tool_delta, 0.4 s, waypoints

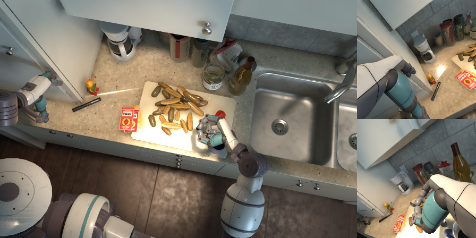R 91 1144 299, -87 47 14, 16 -1 99, 0, tips 24 46 133, 27 67 135, 8 55 81. L -441 1048 382, 0 100 0, -19 0 -98, 119, tips 21 14 152, 30 -130 154, 6 -130 154. Camera 1379, 1 96 29, 100 -2 0

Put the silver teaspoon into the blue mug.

R464501447490507505501t501503499i500497498m500500500 L500500500
